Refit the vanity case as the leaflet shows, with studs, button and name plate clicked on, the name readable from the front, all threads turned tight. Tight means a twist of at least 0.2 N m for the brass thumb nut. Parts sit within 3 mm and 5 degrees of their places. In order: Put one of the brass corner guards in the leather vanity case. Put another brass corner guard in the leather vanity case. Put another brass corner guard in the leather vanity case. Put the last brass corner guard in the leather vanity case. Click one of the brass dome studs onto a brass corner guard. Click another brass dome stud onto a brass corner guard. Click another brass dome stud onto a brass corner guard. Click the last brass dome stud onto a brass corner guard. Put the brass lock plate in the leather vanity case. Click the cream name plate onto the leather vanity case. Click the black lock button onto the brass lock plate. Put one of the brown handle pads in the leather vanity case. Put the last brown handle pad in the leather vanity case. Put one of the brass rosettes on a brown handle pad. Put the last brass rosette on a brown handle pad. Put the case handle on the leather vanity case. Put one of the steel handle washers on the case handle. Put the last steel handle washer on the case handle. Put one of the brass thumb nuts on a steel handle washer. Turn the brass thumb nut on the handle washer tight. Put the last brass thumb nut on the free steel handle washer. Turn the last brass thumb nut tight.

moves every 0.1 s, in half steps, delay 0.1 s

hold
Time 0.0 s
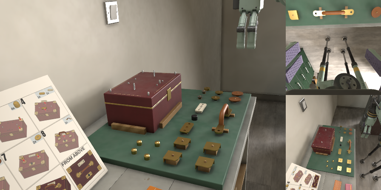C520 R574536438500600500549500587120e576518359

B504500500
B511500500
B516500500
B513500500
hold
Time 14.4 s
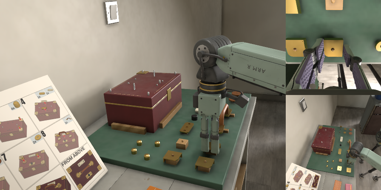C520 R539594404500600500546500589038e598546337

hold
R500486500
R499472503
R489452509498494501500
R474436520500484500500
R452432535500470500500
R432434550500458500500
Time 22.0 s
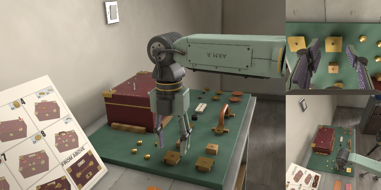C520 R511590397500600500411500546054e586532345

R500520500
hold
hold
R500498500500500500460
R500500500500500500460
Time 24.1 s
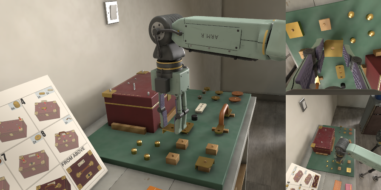C520 R514576413500600500426500567038e579525352

R516446600500544500500
R517448601502544499500
R517450601502546499500
R515454602500546500500
R516466604500546500500e449480565
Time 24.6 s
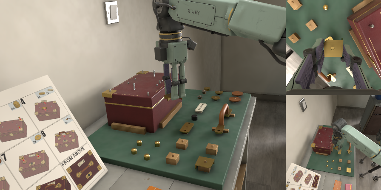C520 R518563439500600500458500591038e566520365

R518476610500548500500e450484571
R518486614502550499500e448492576
R518490614502550499500
R517492612500550500500
R518494610501550502500
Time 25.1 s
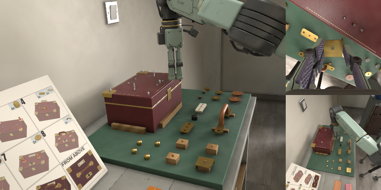C520 R522559468500600499500501600038e553517386

R517494612503552501500
R516496610502550499500
R518498603500546500500
R516504589501540502500
R510514554503524501500
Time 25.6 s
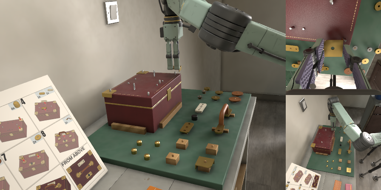C520 R527558494500600499541501591038e545519409

R503524523503510501500
R500522504
R498512501500500500500
hold
hold
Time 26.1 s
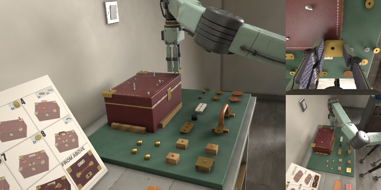C520 R527562498500600500546500589038e544521411

hold
R499502498
R499504498
R500510500
R500514500
R500518500
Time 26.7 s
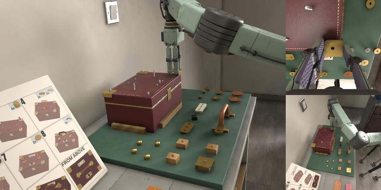C520 R527564498500600500546500589038e543522411

R500518500
hold
R500504500
hold
hold
R500500500500500500510
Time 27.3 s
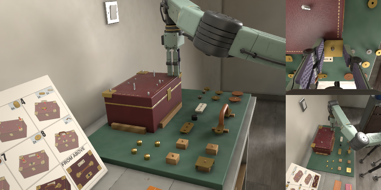C520 R527566497500600500546500589038e543523410

hold
hold
hold
hold
hold
R500486500
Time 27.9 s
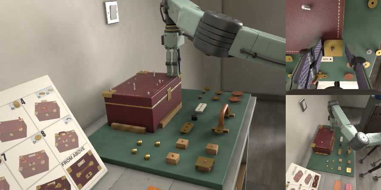C520 R527566497500600500546500589048e543523410

R500474496500498500500
R503470477500482500500
R501476452500460500505e519474453
R500486428500442500500e527472430
R503496414500430500500
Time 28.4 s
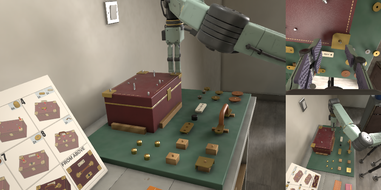C520 R527561489500600500522500597052e547518402

R504504412500426500500
R502506408499424498500
R502508408499426498500e531512420
R501510406500426500500e534518421
R502514408500424500500
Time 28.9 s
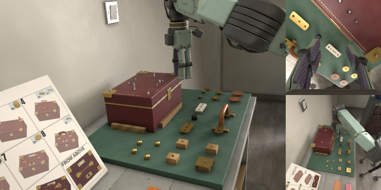C520 R528562466499600500458500591053e556518381

R502514408499424498500
R503518410499426498500
R500524409499426498500e547524430
R501528406500424500500e549530431
R501528410500426500500
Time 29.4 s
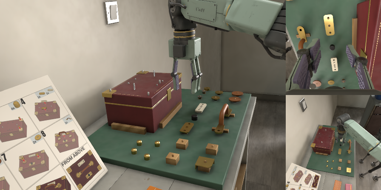C520 R529568442500600501411500545053e569520362

R504528407499424498500
R503528410499426498500
R502530408499424498500
R501528410498426501500
R503526410498426501500e560524457
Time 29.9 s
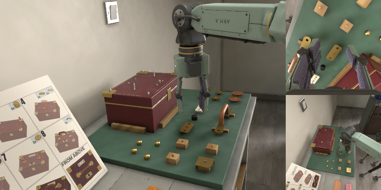C520 R529575418500600500402500479053e587521349

R503526410500426500500e556534459
R502528408500426500500
R502528408500426500500
R503526414500430500500
R502524423499438498500
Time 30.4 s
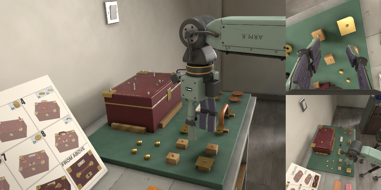C520 R530582395500600501436500423053e603525341

R502524447497456499500
R502522469498474501500
R501516487498490501500
R498508496
R498504501500500500500
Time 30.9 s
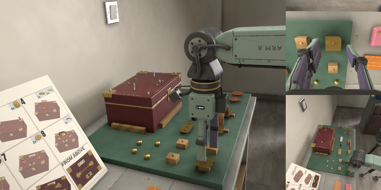C520 R530587387500600500454500411053e607526339

hold
hold
hold
R501512502
R500524500
R500532500
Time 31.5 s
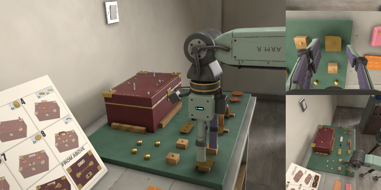C520 R530589387500600500454500411053e607527339

R500530500
R500520500
R500506500
hold
R500500500500500500460
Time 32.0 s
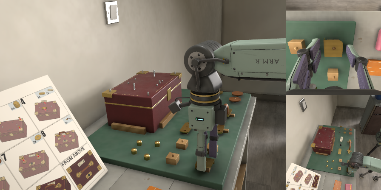C520 R530593387500600500454500411053e606529339

R500500500500500500460
R500500500500500500460
R500500500500500500460
R500500500500500500461
hold
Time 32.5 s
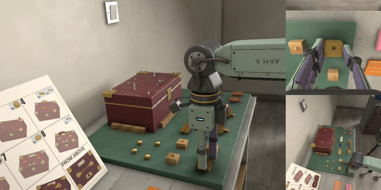C520 R530593387500600500454500411038e606529338

hold
hold
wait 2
R500488500
R500474500500502500500
R496456506500512500500
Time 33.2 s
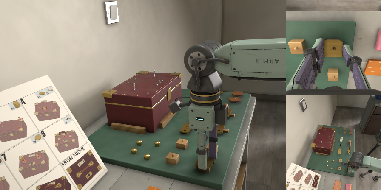C520 R530592387500600500454500411038e607528339

R491448515500524500500
R484454529500544500500
R480466539500560500500
R476472545500570500500
R475474543500572500500
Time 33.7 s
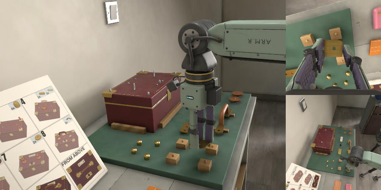C520 R527581393500600500426500433038e599526341

R475474543500572500500
R476474545500572500500
R474472546500572500500
R475474543500572500500
R475474543500570500500
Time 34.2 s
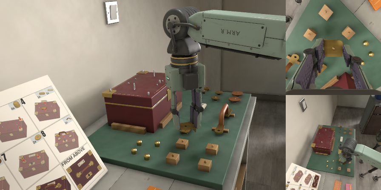C520 R520574405500600500400500490038e586528347

R476474545500572500500
R476474545500572500500
R475474543501570502500
R475474543501570502500e464484533
R475474543500570500500e470470537
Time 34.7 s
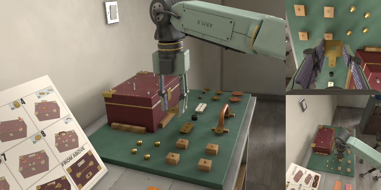C520 R514567416500600500414500552038e574528354

R475472543498572501500e466476538
R475474543501572502500e461496536
R475474543501574502500
R477476542500570500500
R476478545500572500500e468486542
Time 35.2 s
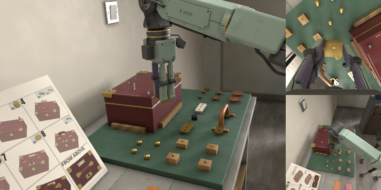C520 R507561427500600500463500593038e564525364

R476484545500570500500e476476541
R476490545501572502500e473488540
R475496543501572502500e468506537
R476502541501566502500
R479504533498556501500
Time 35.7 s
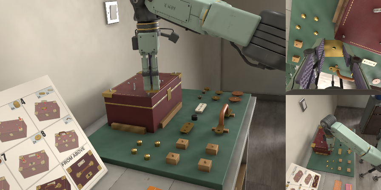C520 R501558439500600500525500597038e557524374

R490516522498536501500
R495524509500516500500
R499520503
R500510500
hold
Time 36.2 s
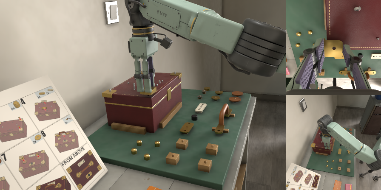C520 R499562442500600500546500589038e554527376

hold
hold
R500502500
R500506500
R500512500
R500516500
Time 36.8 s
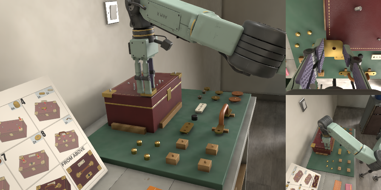C520 R499563442500600500545500589038e554528376

R500518500
R500518500
R500512500
hold
hold
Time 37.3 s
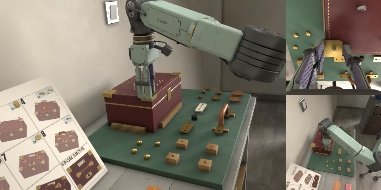C520 R499567443500600500545500589038e554529375

R499500498500500500510
hold
R500500500
hold
hold
hold
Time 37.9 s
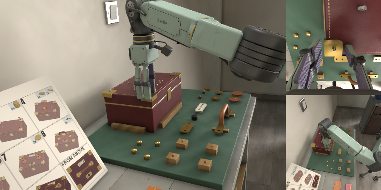C520 R499567442500600500545500589048e554529375

R500488500
R498476496
R491468478
R479476455500500500487
R467500432
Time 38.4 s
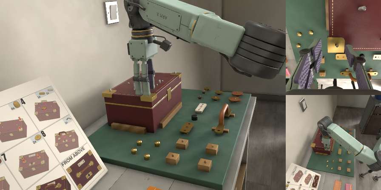C520 R497561438500600500545500589048e555527375

R463532422
R468568435
R479590457
R486596473
R491584480
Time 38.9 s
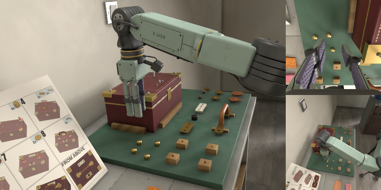C520 R490578424501600500545500589035e557537368

R495562487
R498540494
R499520498
R500510500
hold
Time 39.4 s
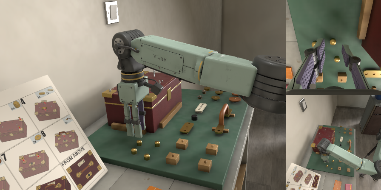C520 R489588422500600500546500589035e558542366

hold
hold
R500502500500494500500
R500506500500486500500
R500512500500476500500
R499516498500470500500
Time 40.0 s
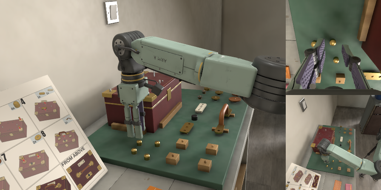C520 R489589422500600500537500593035e558542366

R499526498500470500500
R500532500500476500500
R498532501
R500524500
R500514500
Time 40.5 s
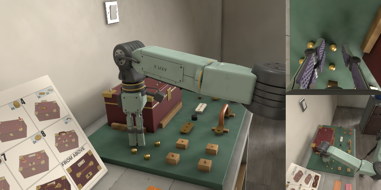C520 R489596422500600500521500598035e558545365

R500506500
hold
R500500500500500500465
hold
hold
hold
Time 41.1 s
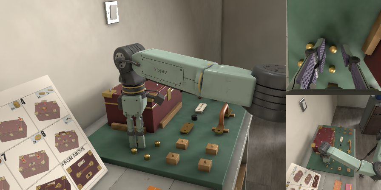C520 R489597422500600500521500598028e558546365

hold
hold
hold
hold
hold
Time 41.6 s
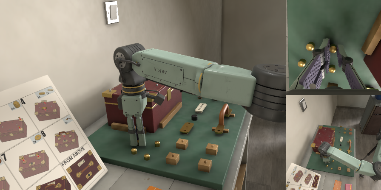C520 R489597422500600500521500598013e558546365

hold
R500488500
R501472502
R501448508
R501428517
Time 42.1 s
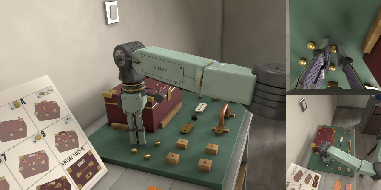C520 R489593422500600500521500598013e558543365

R501408528500502500500
R502400536
R503396544500504500500
R504404555500506500500
R504420572500506500500
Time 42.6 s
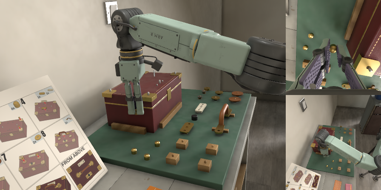C520 R490569431500600500524500597013e554530375

R505440589500506500500
R507458604500508500500
R506474612500510500500
R506490612500510500500
R506498612501510502500
